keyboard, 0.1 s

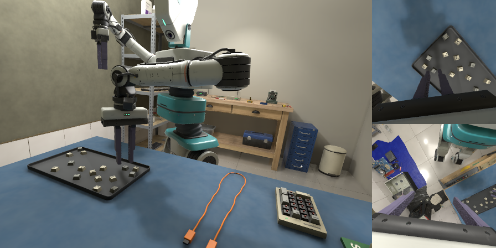R -416 -9 986, 0 100 0, 51 0 -86, 128. L -177 276 569, 0 100 0, -86 0 -51, 26. Camera 316, 2 25 97, 100 -8 0

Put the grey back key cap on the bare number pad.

L> f4
